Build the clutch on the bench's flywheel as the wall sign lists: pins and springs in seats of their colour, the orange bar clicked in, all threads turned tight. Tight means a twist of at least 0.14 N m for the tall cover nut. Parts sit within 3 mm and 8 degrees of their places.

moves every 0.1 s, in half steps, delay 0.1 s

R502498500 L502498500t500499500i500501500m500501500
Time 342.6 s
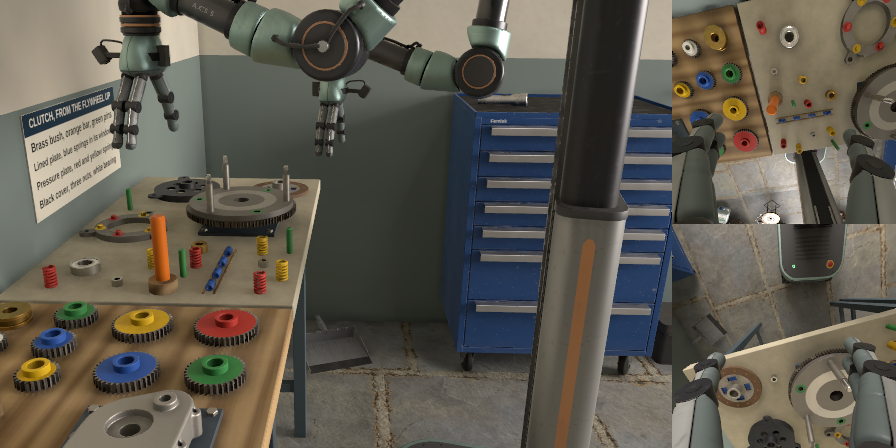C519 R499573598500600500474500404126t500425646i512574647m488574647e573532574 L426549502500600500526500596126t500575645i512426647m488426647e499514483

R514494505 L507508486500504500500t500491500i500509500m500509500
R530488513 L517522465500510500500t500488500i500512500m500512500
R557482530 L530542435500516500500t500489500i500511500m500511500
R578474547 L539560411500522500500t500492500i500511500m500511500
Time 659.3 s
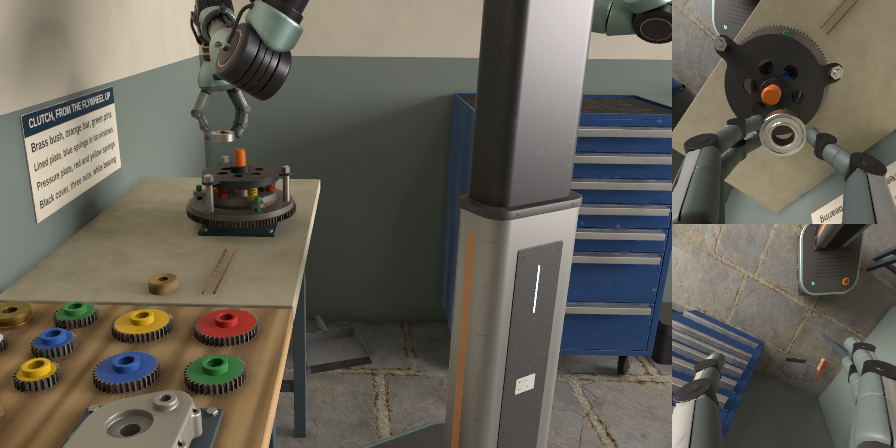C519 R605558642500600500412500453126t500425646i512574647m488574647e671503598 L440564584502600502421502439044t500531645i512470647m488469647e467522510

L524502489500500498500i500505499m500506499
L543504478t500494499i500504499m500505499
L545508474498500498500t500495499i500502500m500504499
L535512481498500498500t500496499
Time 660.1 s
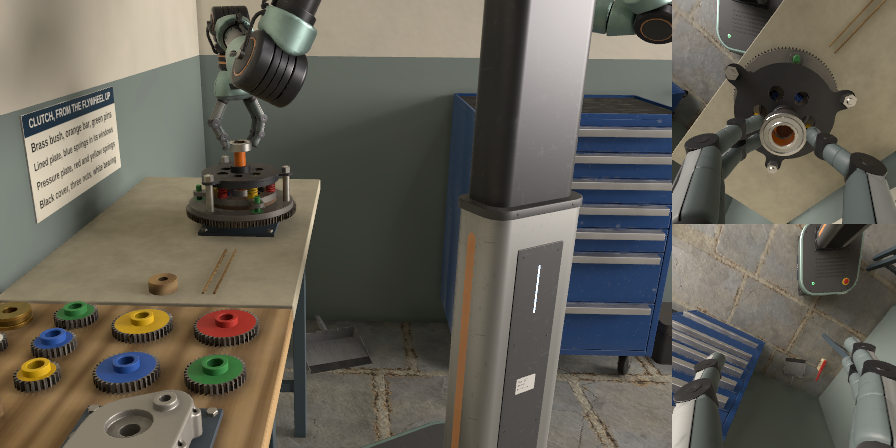C519 R606558642500600500412500453126t500425646i512574647m488574647e671503598 L450569580504600501421503439045t500532646i512470647m488469647e474525506

L502532498t500493499
L502528498i500504499
L502518498
Lt500495499m500505500
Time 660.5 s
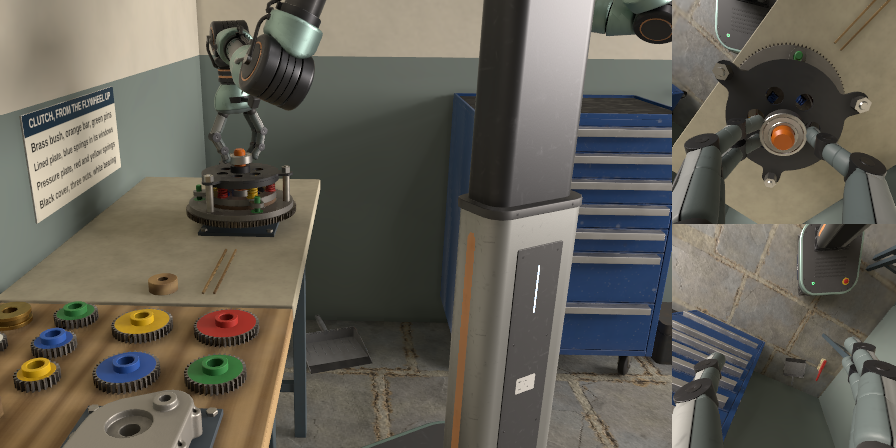C519 R605558643500600500412500453126t500425646i512574647m488574647e671503598 L450576580504600501421504439044t500531646i512470647m488469647e477526506

Lt500496499i500502500m500504500
hold
Lt500497499m500503499
hold
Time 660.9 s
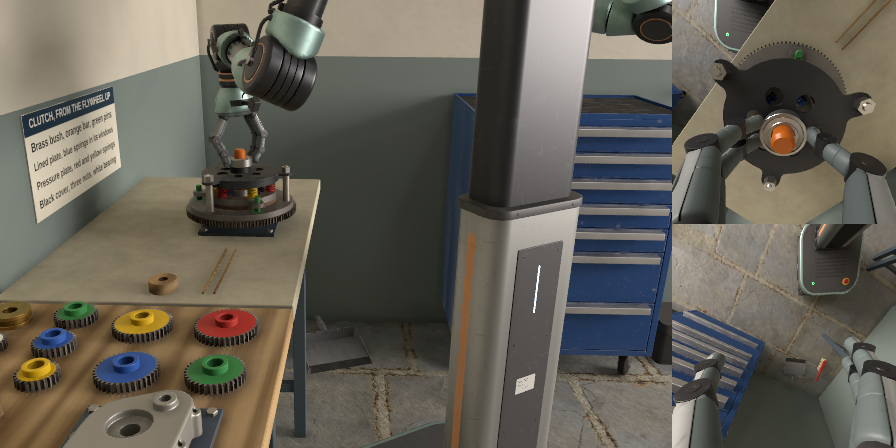C519 R605558643500600500412500453126t500425646i512574647m488574647e671503598 L450577580504600501421503439045t500532646i512470647m488469647e477527506

L500498496i500502499
Lt500494499i500504499m500505499
Lt500491499i500506499m500508499
Lt500490498i500507499m500509499
hold
Lt500493499i500505499m500506499
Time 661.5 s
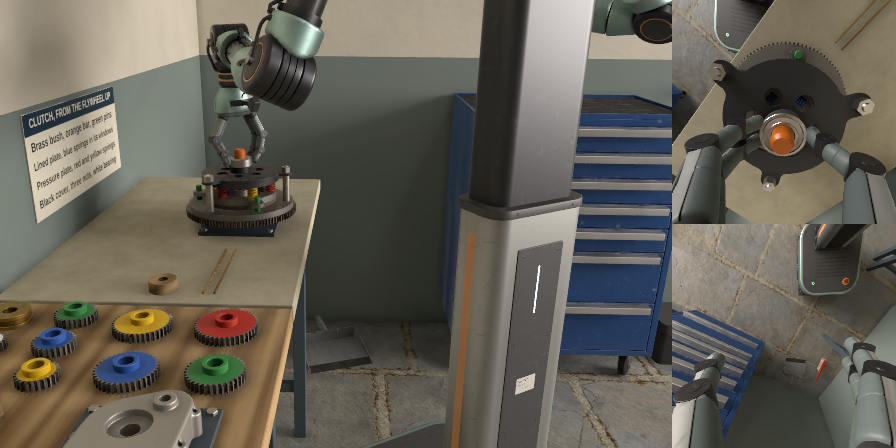C519 R605558643500600500412500453126t500425646i512574647m488574647e671503598 L450577580504600501421503439044t500531645i512471647m488469647e477526506

L500500498t500497499i500502499m500503499
Lt500499500i500499500m500500499
Lt500501500i500499500m500499500
Lt500503500i500498500m500498500
Lt500504500i500496500m500497500
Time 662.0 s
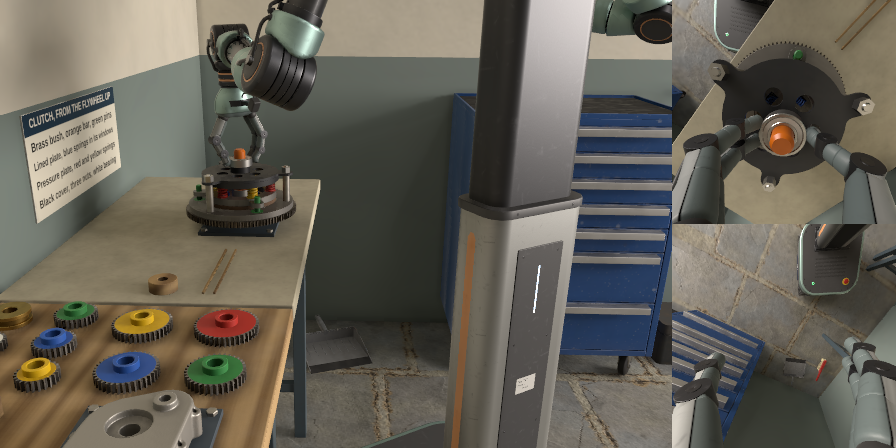C519 R605558643500600500412500453126t500425646i512574647m488574647e671503598 L449577580504600501421503439046t500532646i512469647m488468647e477526506

Lt500508500i500492500m500493500
Lt500507500i500492500m500493500
hold
hold
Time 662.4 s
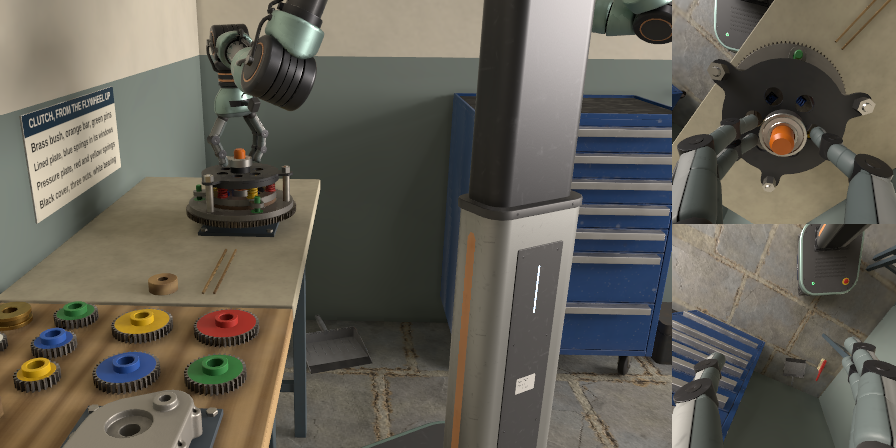C519 R605558643500600500412500453126t500425646i512574647m488574647e671503598 L449577580504600501421504439059t500539646i512463647m488462647e477526506

hold
L500492498
L502478498
L502466498
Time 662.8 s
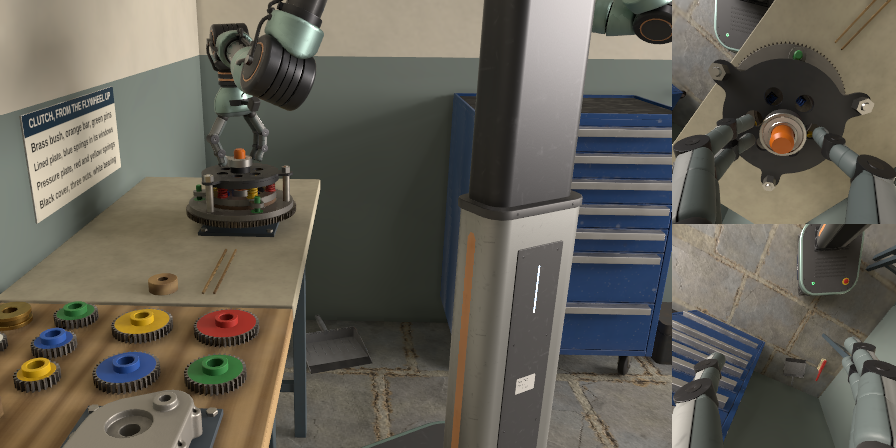C519 R605558643500600500412500453126t500425646i512574647m488574647e671503598 L449576580504600501421503439064t500541646i512460647m488460647e477526506

L500460498
L498460506
L495464518
L490472546500500502500
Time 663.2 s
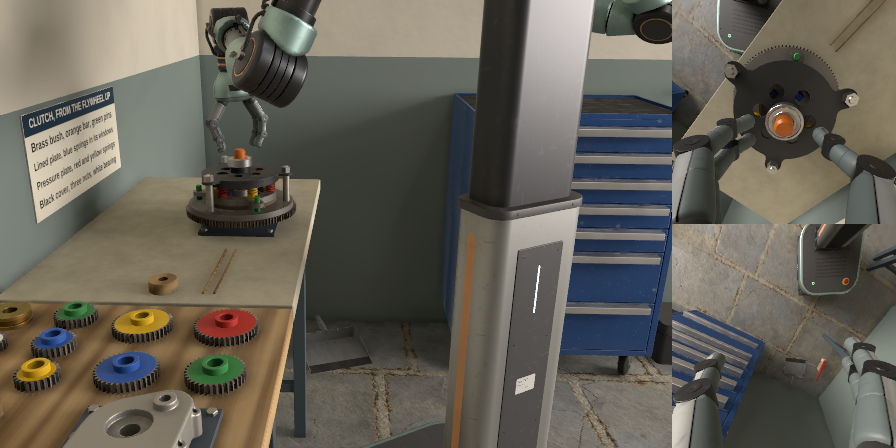C519 R605558642500600500412500453126t500425646i512574647m488574647e671503598 L449568581504600501421503439064t500541646i512460647m488460647e474525506

L483476579
L480476605500500502500
L476474615498500504500
L474470617
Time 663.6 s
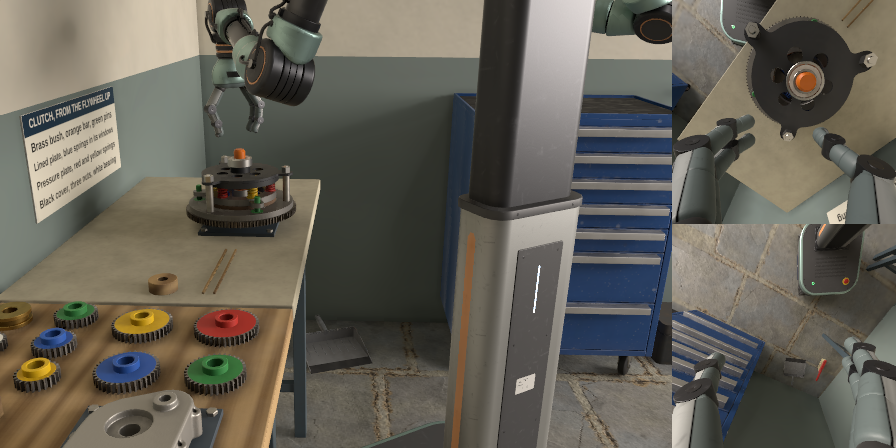C519 R605558643500600500412500453126t500425646i512574647m488574647e671503598 L445563598503600501421503439064t500541646i512460647m488460647e476528525

L476466613500500504500
L479468595
L487474569
L491484538
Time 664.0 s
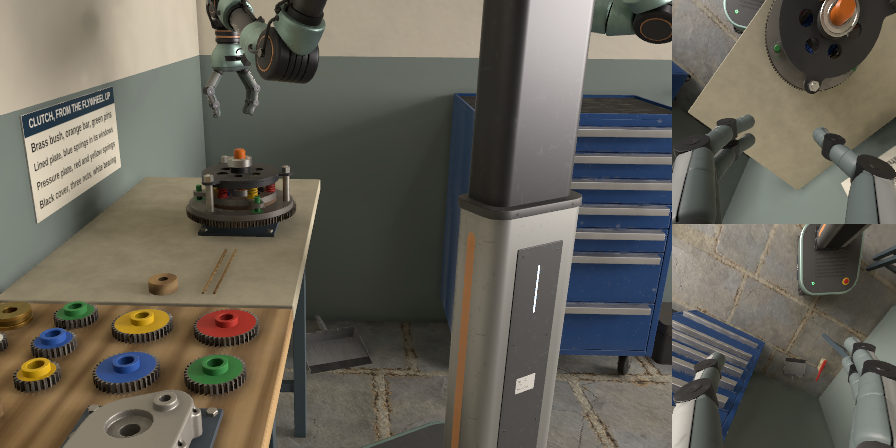C519 R605558643500600500412500453126t500425646i512574647m488574647e671503598 L441557620501600500421501439064t500541646i512460647m488460647e477523552

L497492514502500502500
hold
hold
hold
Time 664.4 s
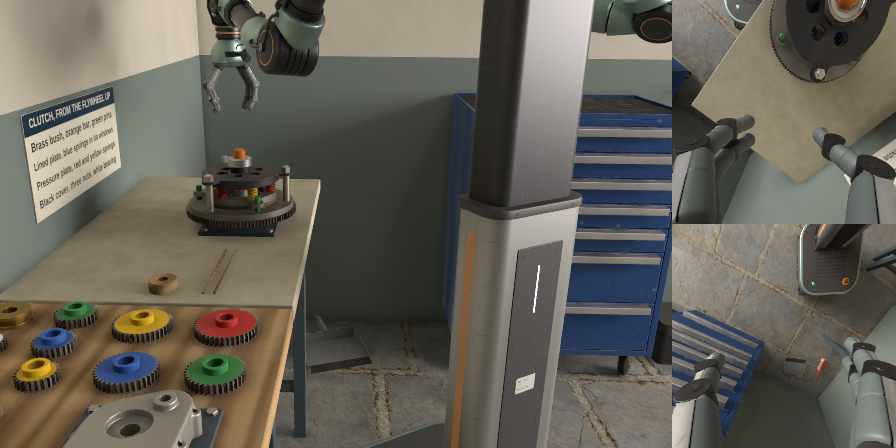C519 R605558642500600500412500453126t500425646i512574647m488574647e672503598 L440556624500600500421500439064t500541646i512460647m488460647e477520557

hold
hold
L498500498
hold
L498498496
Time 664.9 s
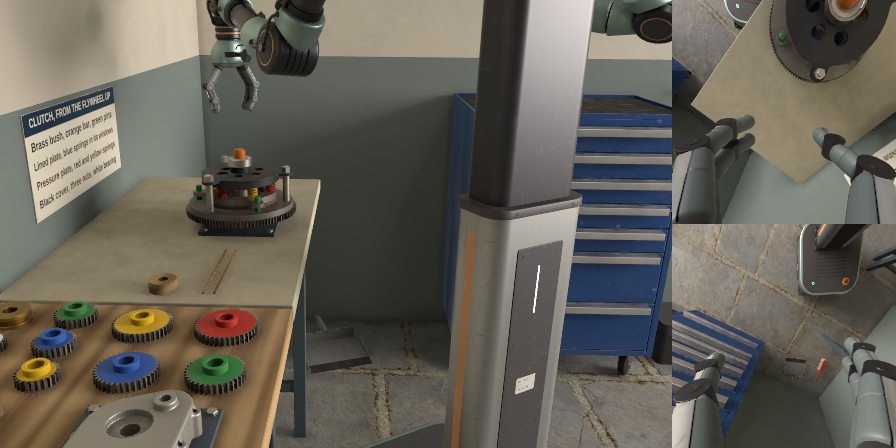C519 R605558643500600500412500453126t500425646i512574647m488574647e671503598 L440556624500600500421500439064t500541646i512460647m488460647e477520557

hold
hold
hold
hold
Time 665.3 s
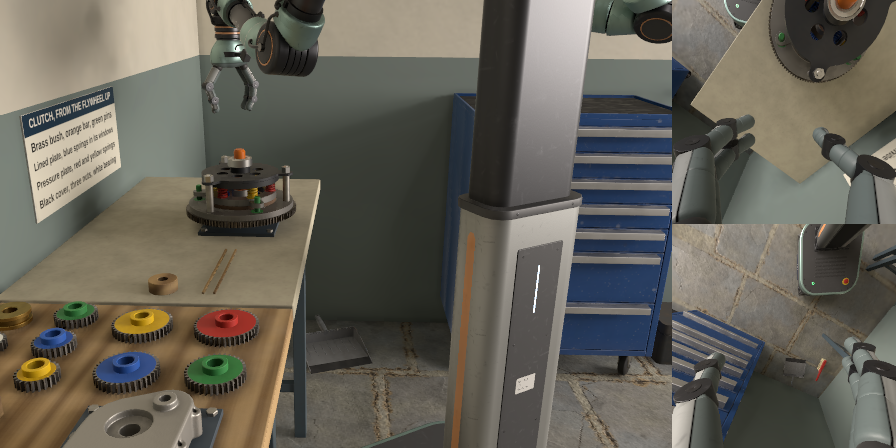C519 R605558643500600500412500453126t500425646i512574647m488574647e671503598 L439556624500600500421500439064t500541646i512460647m488460647e477520557

hold
hold
hold
hold
